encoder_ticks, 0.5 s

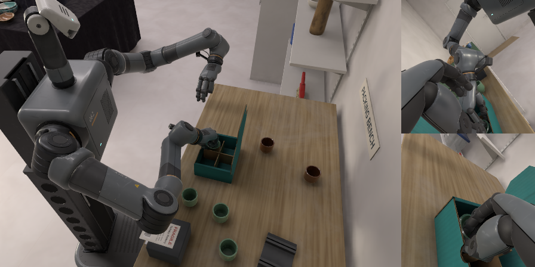R joints 65 35 -92 113 16 -55 76, 473 124 58, 13 7 -99, 75 64 14, 1, tips 17 39 123, 24 57 124, 6 56 125, -14 43 56. L joints 19 57 5 104 125 -103 -64, 449 258 224, -10 -38 -92, 23 89 -40, 60, tips 17 -9 124, 27 -85 125, 6 -85 125, -13 -41 67. Torso joints 647. Base. Camera 474 -647 941, -3 69 -72, 100 4 0
2792,2442,998,3331,2230,1420,2918,1,17,39,123,24,57,124,6,56,125,-14,43,56,2260,2693,2106,3230,3474,876,1325,60,17,-9,124,27,-85,125,6,-85,125,-13,-41,67,647,0,0,2048

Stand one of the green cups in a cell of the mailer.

2790,2443,997,3331,2227,1421,2919,0,19,56,117,23,48,121,6,46,120,-13,43,56,2261,2692,2106,3230,3474,876,1325,60,17,-9,124,27,-84,125,6,-85,125,-13,-41,67,647,0,0,2048
